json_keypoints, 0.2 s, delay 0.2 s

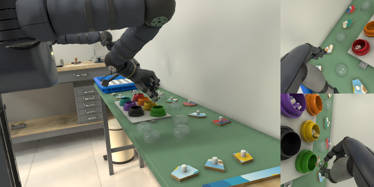R 486 3 80, 51 -39 -77, 61 80 0, 6, tips 15 32 124, 16 61 126, 6 44 67, -10 41 61, -21 40 55. L 470 390 137, 0 0 -100, -91 42 0, 96, tips 15 12 123, 21 -106 124, 4 -106 125, -13 -107 122, -28 -104 102. Base. Camera 179 -829 301, 27 94 -22, 95 -30 -8
{"right": {"points": [425.0, 49.4, 172.3, 478.4, -7.3, 80.2, 494.0, 13.2, 80.2], "thumb": [15.2, 31.6, 124.2], "index": [15.8, 60.6, 125.6], "middle": [6.4, 44.1, 67.4], "ring": [-9.5, 40.7, 60.5], "little": [-21.3, 40.4, 54.9]}, "left": {"points": [470.5, 390.1, 256.8, 417.9, 414.9, 136.9, 523.1, 365.9, 136.7], "thumb": [15.1, 12.0, 123.1], "index": [21.1, -105.7, 124.2], "middle": [4.0, -106.2, 125.3], "ring": [-12.5, -106.9, 121.6], "little": [-28.2, -104.4, 102.2]}, "base": [0.0, 0.0, 0.000]}

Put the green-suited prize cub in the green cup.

{"right": {"points": [424.6, 50.5, 168.2, 480.4, -5.0, 77.1, 492.6, 10.9, 77.1], "thumb": [15.9, 37.7, 122.6], "index": [16.6, 54.5, 124.0], "middle": [6.3, 44.1, 67.2], "ring": [-9.6, 40.9, 60.4], "little": [-20.9, 40.1, 55.2]}, "left": {"points": [470.6, 389.9, 256.8, 418.0, 414.7, 136.8, 523.2, 365.7, 136.7]}}
